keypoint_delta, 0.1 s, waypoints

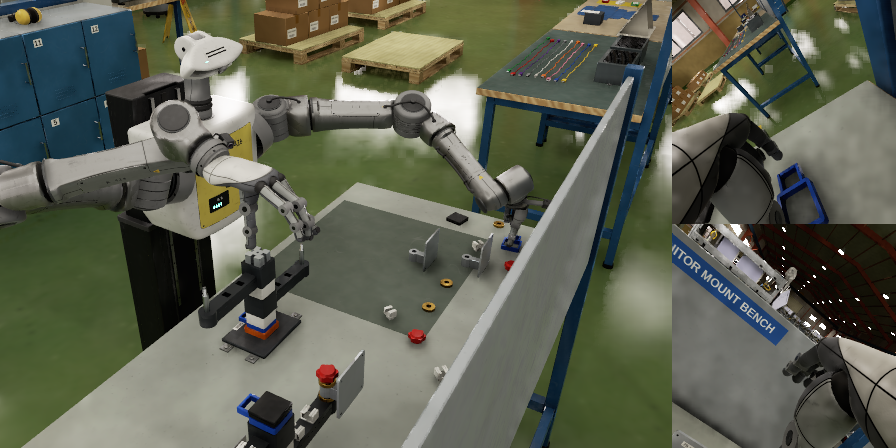R -82 504 848, 35 89 -28, 77 -45 -45, 104, tips 9 -10 133, 25 112 135, 6 113 135, -11 113 131. L 515 901 1533, 0 100 1, -37 1 -93, 60, tips 10 1 134, 16 -103 136, 7 -47 80, -11 -44 72. Base. Camera 940, 1 50 87, 100 -1 0

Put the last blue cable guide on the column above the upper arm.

R500500500t500500500i500500500m500500500r500500500 L500508500499500496503500504t500500500i500500500m500500500r500500500 B500500500
